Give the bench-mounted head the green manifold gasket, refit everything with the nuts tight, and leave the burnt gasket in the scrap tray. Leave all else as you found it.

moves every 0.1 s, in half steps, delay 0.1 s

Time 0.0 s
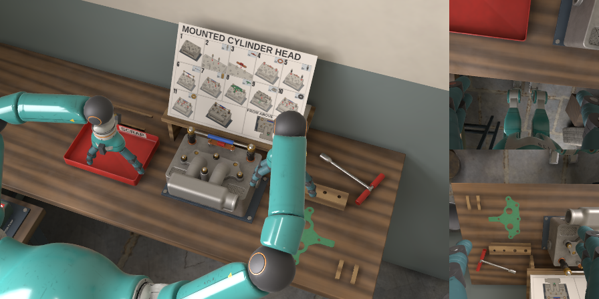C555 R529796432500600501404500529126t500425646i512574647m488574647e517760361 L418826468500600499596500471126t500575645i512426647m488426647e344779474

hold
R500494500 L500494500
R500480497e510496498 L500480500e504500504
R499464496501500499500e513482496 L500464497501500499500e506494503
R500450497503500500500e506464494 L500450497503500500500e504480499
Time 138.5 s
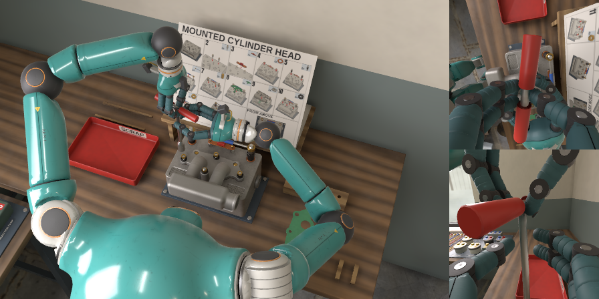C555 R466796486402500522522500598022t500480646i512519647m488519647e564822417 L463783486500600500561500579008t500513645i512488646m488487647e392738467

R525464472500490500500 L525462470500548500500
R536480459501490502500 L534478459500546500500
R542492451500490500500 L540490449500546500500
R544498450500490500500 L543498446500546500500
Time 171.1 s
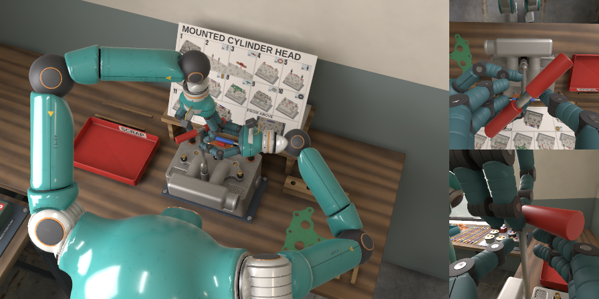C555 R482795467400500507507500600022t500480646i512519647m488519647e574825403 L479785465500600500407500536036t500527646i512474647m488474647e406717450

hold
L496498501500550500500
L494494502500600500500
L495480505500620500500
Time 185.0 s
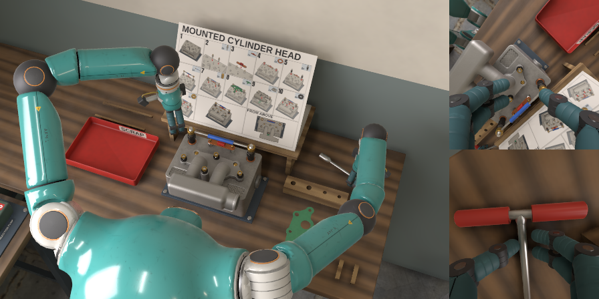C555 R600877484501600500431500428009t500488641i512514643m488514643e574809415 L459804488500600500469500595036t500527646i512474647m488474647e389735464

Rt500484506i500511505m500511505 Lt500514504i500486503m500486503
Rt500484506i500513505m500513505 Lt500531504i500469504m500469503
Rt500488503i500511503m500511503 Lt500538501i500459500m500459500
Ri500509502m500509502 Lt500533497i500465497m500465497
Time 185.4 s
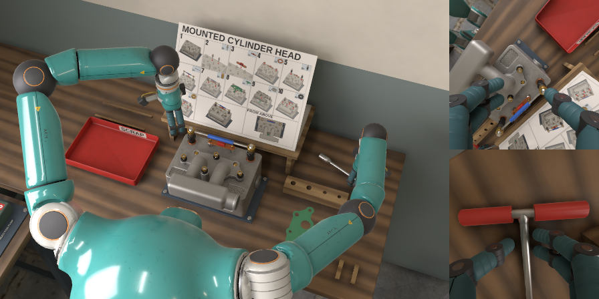C555 R600876484501600500431501428027t500477646i512520647m488521647e575809415 L459804488500600500469500595075t500546650i512455651m488455651e389735464

Rm500508502 Lt500522495i500478496m500478496
Li500490497
Rt500497501i500506501
Rt500499501i500505501m500505501
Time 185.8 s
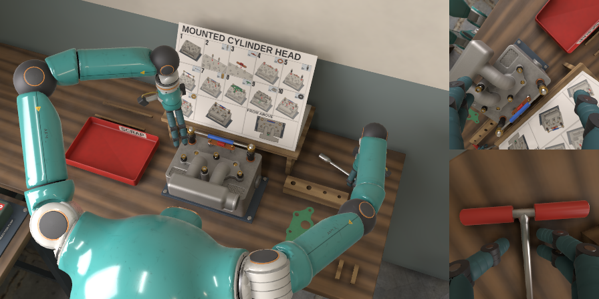C555 R600876484501600500431501428034t500472646i512524647m488523647e575809415 L459804488500600500469500595126t500574646i512427647m488427647e389735464

Rt500500501
Rt500501500 L504502501500506500500t500491500i500508500m500508500
Rt500501500i500502501 L510508499500520500500t500487500i500512500m500512500
R499498496t500502500i500501501m500503501 L515514500500534500500t500488500i500512500
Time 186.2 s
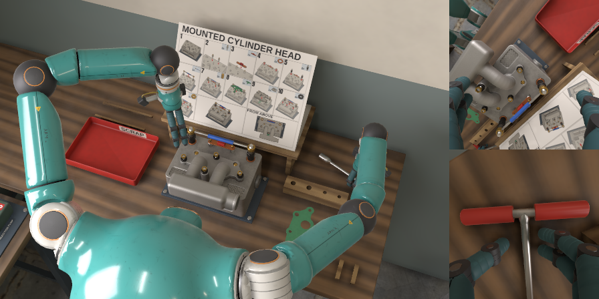C555 R600876484501600500431501428035t500473647i512525647m488525647e575809415 L459804488500600500472500596123t500571646i512430647m488430647e389735465

R499474496t500503500m500502501 L519518501500544500500t500491499i500511499m500510499
R500446500t500503499i500499499m500499500 L521518500500548500500t500494500i500511500m500510500
R500428500i500496499m500496499 L523518500500552500500t500494500i500511500m500511500
R499434498t500502499m500495499 L523522500500554500500t500494500i500512500m500511500
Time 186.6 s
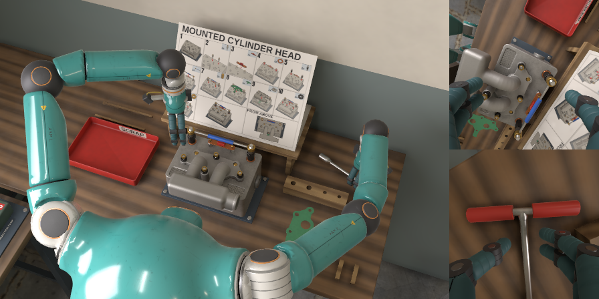C555 R600868484501600500431501428033t500476646i512526648m488526648e578805413 L464808488500600500505500600097t500559645i512445647m488444647e393739467

R502442499i500497499 L523524500500554500500t500493500i500512497m500511499
R501458502 L523524500500554500500t500493500i500512493m500511495
R500480500 L523522500500552500500t500492500i500513487m500512490
L523522500500552500500t500492498i500512487m500513485e519516509
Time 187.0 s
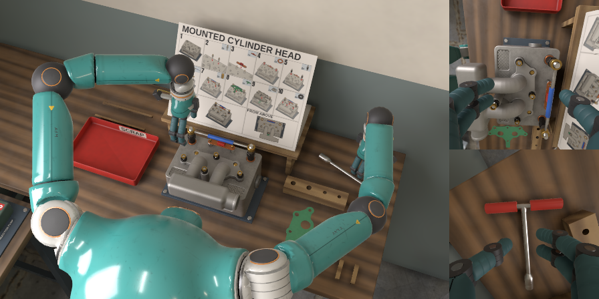C555 R600857484501600500431500428028t500477646i512522646m488522647e579801412 L469813488500600500545500590075t500551646i512460642m488458644e397744470

R500502500 L523522500500554500500t500491495i500510490m500511488e519514507
L523522500500554500500t500491491i500510495m500510492e521518509
L523520500500552500500t500490488i500509498m500510497e519518507
L521524500500554500500t500489489i500505500m500506500
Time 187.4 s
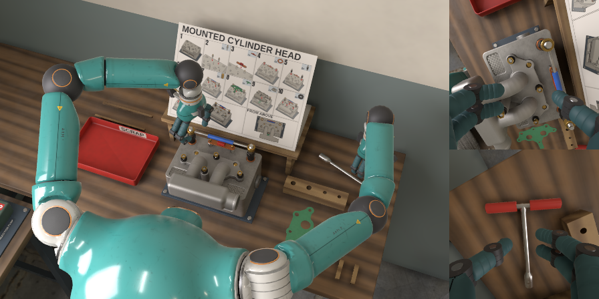C555 R600857484501600500431500428028t500477646i512522646m488522647e579801412 L473817488499600500576500565050t500540639i512473631m488472631e402747472

L523522500499554498500t500490492i500504500m500505500
L523522500500554500500t500492496
L523522500500554500500t500494499
L523522500500554500500t500495500
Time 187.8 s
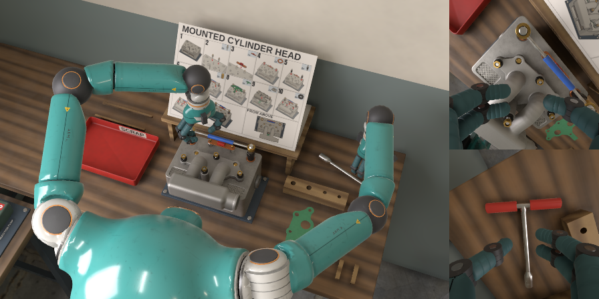C555 R600857484501600500431500428028t500477646i512522646m488522647e579801412 L478822488500600500595500530033t500528629i512478631m488478631e406752474

L523520500500554500500t500495500
L523520500500554500500t500493498i500503499m500503499
L521522500500552500500t500499500i500501500m500501500
L520522498500552500500t500497499i500504499m500504499
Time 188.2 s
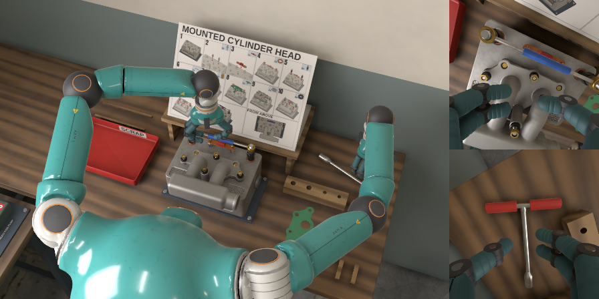C555 R600857484501600500431500428028t500477646i512522646m488522647e579801412 L483826488499600500599501490025t500521629i512480630m488479630e411757475

L521520500500550500500t500502501i500499501m500499501
L518518499500544500500
L515514500500534500500e512506499
L508510500500522500500m500499500
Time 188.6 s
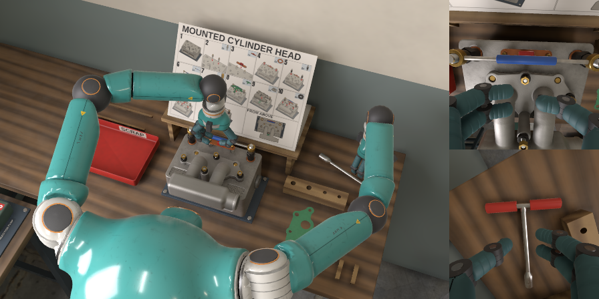C555 R600857484501600500431500428028t500477646i512522646m488522647e579801412 L487830488499600500590500457026t500522629i512480631m488479631e415760475

L504504501i500499500
L502502499499502498500
L500500500
hold
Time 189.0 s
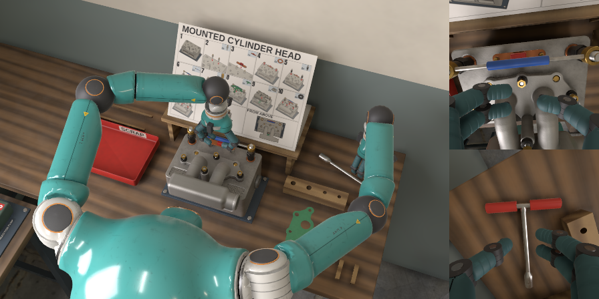C555 R600857484501600500431500428028t500477646i512522646m488522647e579801413 L488831488500600500587500450027t500523630i512479631m488479631e415761475

Rt500497501i500503501m500502500
Rt500485504i500515504m500515503
Rt500468504i500533504m500533503
Rt500458501i500540501m500540501
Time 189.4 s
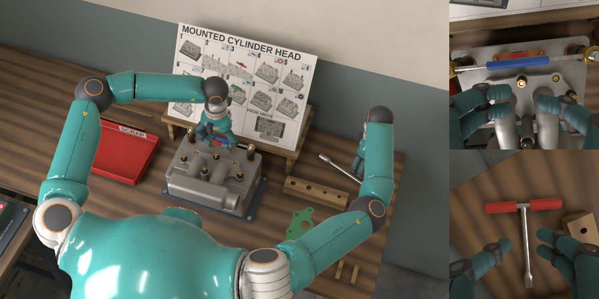C555 R600857484501600500431500428043t500469648i512529649m488529649e579801413 L488831488500600500587500450027t500523630i512479631m488479631e415761475

Rt500462497i500538497m500538497
hold
Rt500491497i500513497m500513497
Rt500495498i500505498
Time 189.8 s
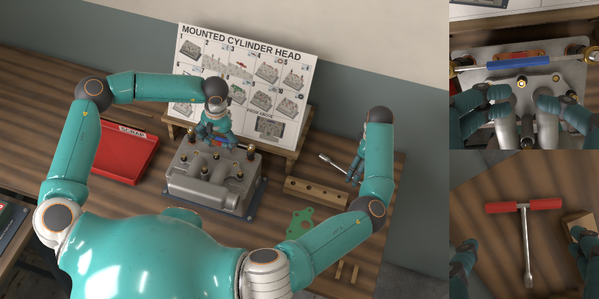C555 R600857484501600500431500428126t500428647i512571648m488570648e579801413 L488831488500600500587500451027t500523630i512479631m488479631e415761475

hold
Rt500506499i500493499m500493499 L498512499
Rt500512500i500489500m500489500 L491536498
Ri500489500m500489500 L489554499
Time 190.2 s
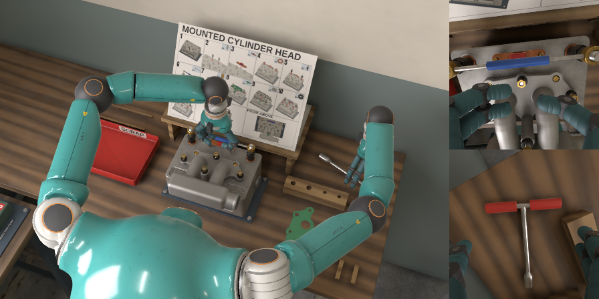C555 R600857484501600500431500428123t500429646i512569647m488569647e579801412 L488833487500600500587500451027t500523630i512479631m488479631e415762476

Rt500509499i500489499m500490499 L496556499
Rt500507499i500489499m500490499 L500552500
Rt500506500i500489500m500490500 L502542499
Rt500506500i500488500m500488500 L500526500
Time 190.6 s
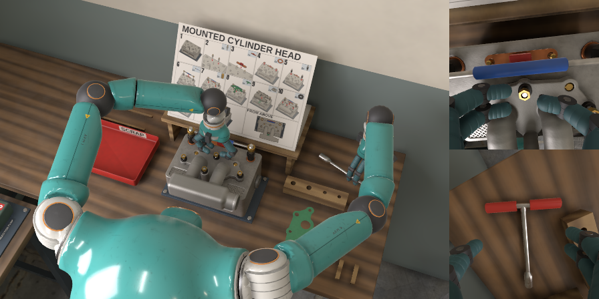C555 R600857484501600500431500428097t500441645i512555646m488555646e579801413 L487845487500600500587500451027t500523630i512479631m488479631e415768477

Rt500507500i500487496m500488497 L500510500
Rt500508500i500488493m500488494
Rt500508500i500487486m500487487
Rt500508498i500488487m500488486
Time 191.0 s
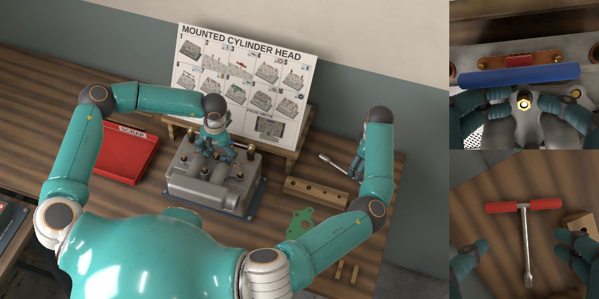C555 R600857484501600500431500428074t500449646i512540642m488541643e579801412 L487847487500600500587500451027t500523630i512479631m488479631e415769477

Rt500508495i500489491m500489490
Rt500509491i500490496m500490495
Rt500510488i500494499m500491499
Rt500512489i500495500m500495500
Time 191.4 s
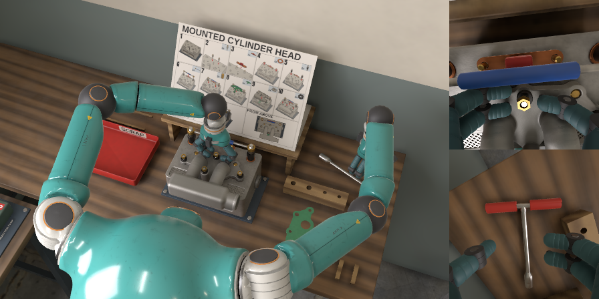C555 R600857484501600500431500428050t500460639i512526631m488527631e579801413 L487847487500600500587500451027t500523630i512479631m488479631e415769477

Rt500510492i500496500m500496500
Rt500508496
Rt500506499 Lt500495500i500505500m500504500
Rt500505500 Lm500505500
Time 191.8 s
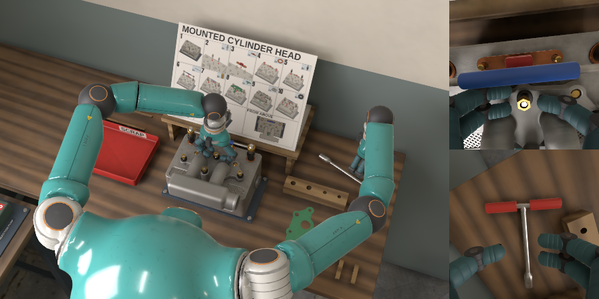C555 R600857484501600500431500428033t500472629i512522631m488522631e579801413 L487847487500600500587500451027t500523630i512479631m488479631e415769477

Rt500505500 L500502500t500495500i500505500m500505500
Rt500507498i500497499m500497499 Lt500497500i500505500m500505500
Rt500501499i500499499m500498499 Lt500497500i500505500m500505500
Rt500500501i500501500m500499500 Li500505500m500505500
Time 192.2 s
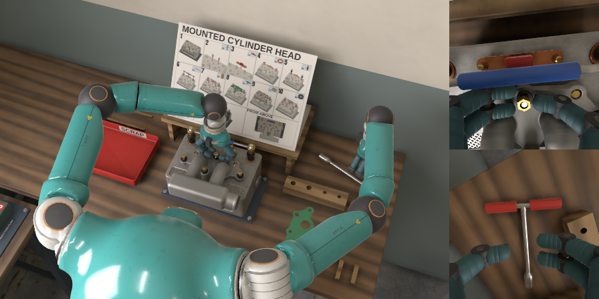C555 R600857484501600500431500428025t500479629i512520630m488521630e579801413 L487847487500600500587500451016t500517630i512485631m488485631e415769477

Rt500498501i500501501m500501501 Lt500497500i500505500m500505500
Lt500496500i500505500m500505500
Rm500501500 Lt500501500i500505500m500501500
Lt500499499i500501499m500502499
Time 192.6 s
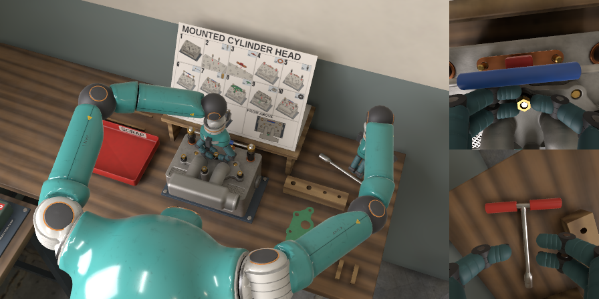C555 R600857484501600500431500428027t500477630i512521631m488521631e579801412 L487847487500600500587500451010t500515630i512489632m488488632e415769477

Lt500497497i500503497m500504497
Lt500494497i500503497m500505497
Lt500495498m500504498
hold
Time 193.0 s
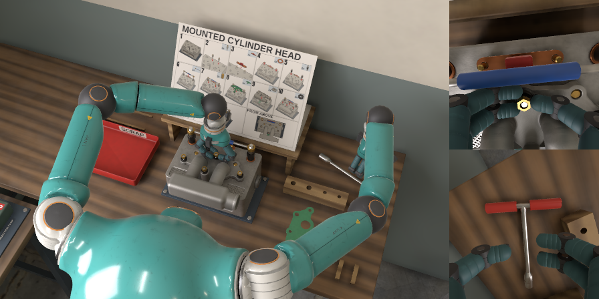C555 R600857484501600500431500428027t500477629i512521631m488521631e579801413 L487847487500600500587500451009t500516629i512490631m488488631e415769477

hold
Lt500495497
Lm500505497
hold
hold
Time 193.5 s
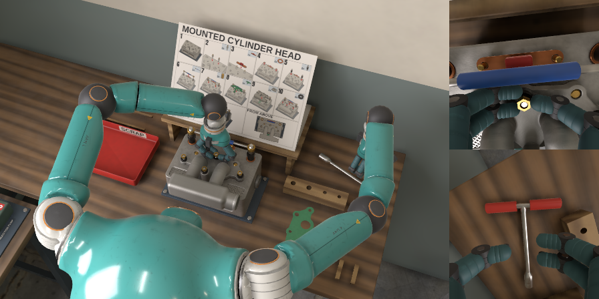C555 R600857484501600500431500428027t500477629i512521631m488521631e579801413 L487847487500600500587500451009t500516629i512490631m488488631e415769477

hold
R482494497500506500500 L499472498
R459488495500512500500 L498442499i500504498
R435480491500518500500 L489422499500496500500t500494497
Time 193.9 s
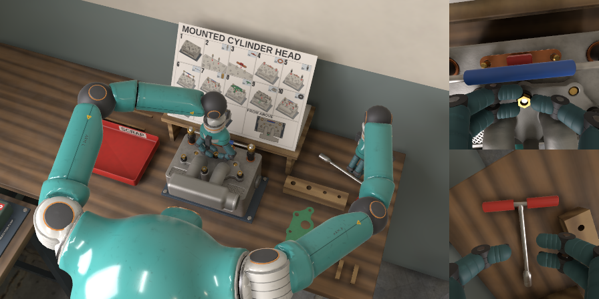C555 R596856484501600500428500431027t500477629i512521631m488521631e580802411 L487841487500600500587500451009t500516629i512490631m488488631e414766476

R419476485500522500500e514504477 L479424498500488500500m500506497
R409472486500526500500 L462448498500466500500
R406472485501526502500 L447480496500444500500e451470497
R403470488501528502500 L435500497500434500500
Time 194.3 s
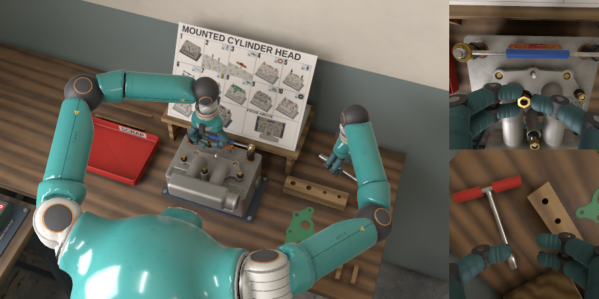C555 R577851481501600500417501445027t500477629i512521631m488521631e582803407 L479830487500600500596500473009t500515630i512490631m488488631e406758476

R403470488501528502500e496496507 L432504496500432500500
R403472488500526500500e497484513 L431508497498432501500
R404470485498528501500e497472518 L431510497500432500500
R404472485499528502500e494468522 L431522497500434500500
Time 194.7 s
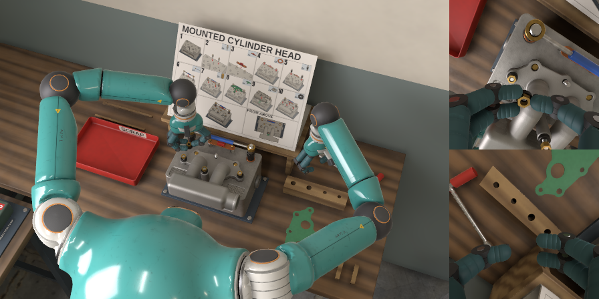C555 R556845477501600500407501463027t500477629i512521631m488521631e581801410 L464832486500600500597500523009t500515630i512490631m488488631e392755474

R403468488501528502500e489466526 L431532497500432500500
R403472486501526502500e486466531 L428550495498432501500
R403472486501526502500e479470535 L431560497498434501500
R403474486499528502500e473468539 L437572497498438501500
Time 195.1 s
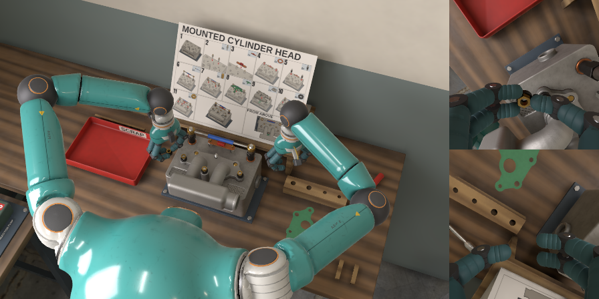C555 R535839474501600500402501482027t500477629i512521631m488521631e578794416 L449842485500600500575500567009t500515630i512490631m488488631e380757472

R403470486499528502500e466472543 L443576497500444500500
R404472485500528500500e463472546 L451588497501452502500
R404472485500528500500e459468547 L462592498500462500500
R405470487501526502500e453474546 L471586500500470500500
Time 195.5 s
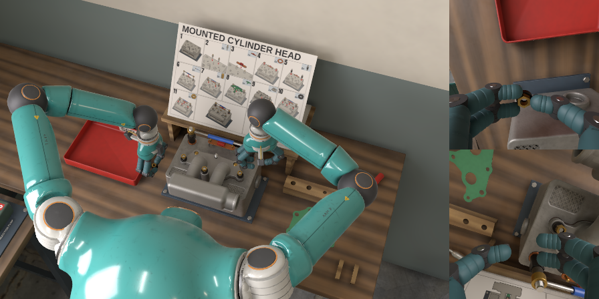C555 R514833471501600500400501502027t500477629i512521631m488521631e570787426 L438860484500600499546501589009t500515630i512490631m488488631e374765472

R403470486501526502500e445478547 L475578501500476500500
R402472484499528502500e442464545 L485566500500486500500
R405472487498528501500e439462542 L496550499
R411474487500526500500e438474538 L499528498
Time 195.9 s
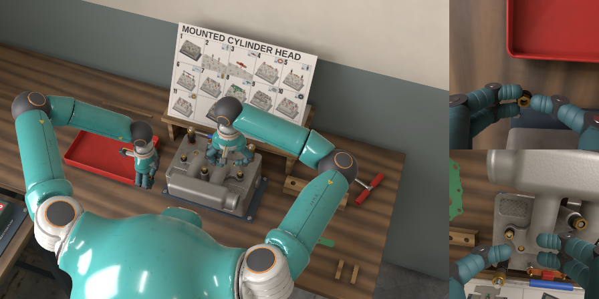C555 R493826468501600500403501523027t500477629i512521631m488521631e558780436 L435874484500600499536501593009t500515630i512490631m488488631e374773474

R422478487501522502500e442484531
R442484491501516502500 L500500500
R461488494501510502500 L500498500502500499500
R482496497
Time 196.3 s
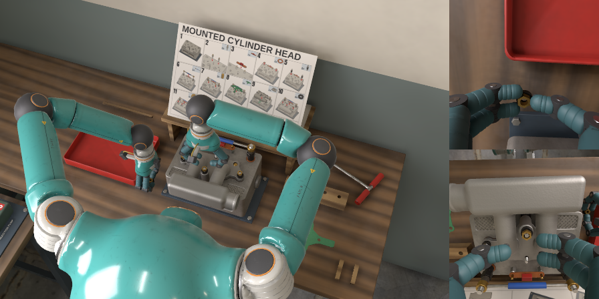C555 R480822466500600500406500535027t500477629i512521631m488521631e548777441 L435875484500600500536500593009t500515630i512490631m488488631e374773474

R496498499500502500500
hold
hold
R505518503 L501516502
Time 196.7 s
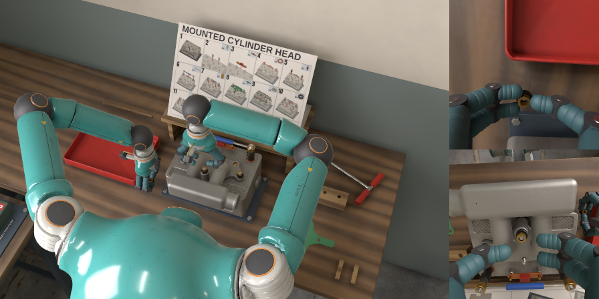C555 R479822466500600500407500535027t500477629i512521631m488521631e547777441 L435875484500600500536500593009t500515630i512490631m488488631e374773473

R508536506 L501530502
R507542504 L500532500
R502536501 L502522499
R500530500 L500512500
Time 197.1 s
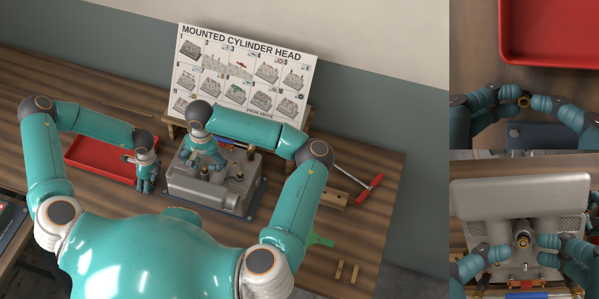C555 R480830467500600500407500536027t500477629i512521631m488521631e548782440 L435881484500600500536500593009t500515630i512490631m488488631e376777474

R500526500
R500514500
hold
hold
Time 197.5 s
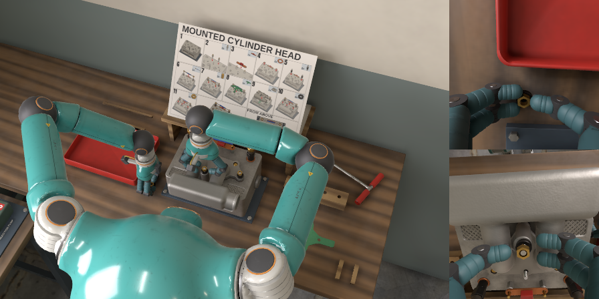C555 R480833467500600500406500535027t500477629i512521631m488521631e548784440 L435882484500600500536500593009t500515629i512490631m488488631e376778474

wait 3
L499502498
hold
hold
R500502500t500505500i500495500m500495500 Lt500497498i500502499m500503498
Lt500500501i500501500m500501500
R500502500t500505500i500495500m500495500 L500506500t500502500i500498500m500498500
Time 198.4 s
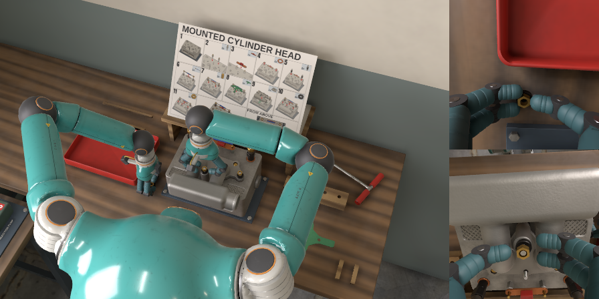C555 R480834467500600500407500535023t500479629i512519631m488520631e548784440 L435882484500600500536500593009t500516629i512490631m488488631e376778474

Rt500503500i500494500m500495500 L500508500t500503500i500497500m500497500
Rt500503500i500495500m500495500 L500508500t500505500i500495500m500495500
Ri500495500m500495500 L500504500t500508500i500489500m500490500
Rt500503500i500494500m500495500 Lt500509500i500487500m500489500
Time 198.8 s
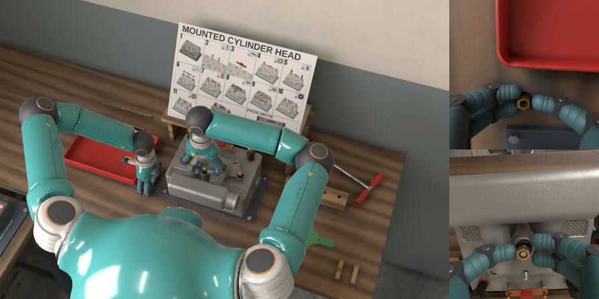C555 R480834467500600500406500535013t500483630i512513631m488514631e548784440 L435883484500600500536500593014t500518629i512488630m488486630e376778474

Rt500504500i500495500m500495500 Lt500508501i500488501m500489501
Rt500499500i500499499m500495500 Lt500506501i500491501m500492501
Rt500501499i500498498m500499499 Li500494501
Rt500504497i500496497m500497498 Lt500502501
